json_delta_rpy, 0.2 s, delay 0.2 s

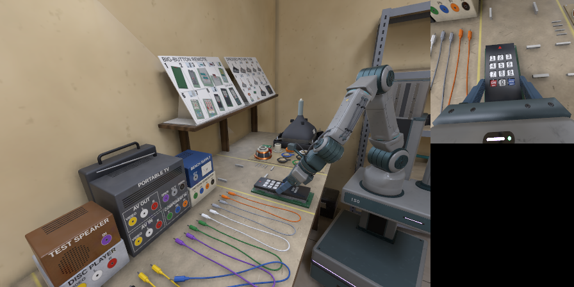R 535 -236 39, 16 -61 -77, -97 -24 -2, 75. Base. Camera 1153 121 479, -60 -73 -33, -75 66 -9

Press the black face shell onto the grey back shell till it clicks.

{"arm": {"position": {"x": 0.3, "y": -1.1, "z": -5.7}, "grip": 0.58}}
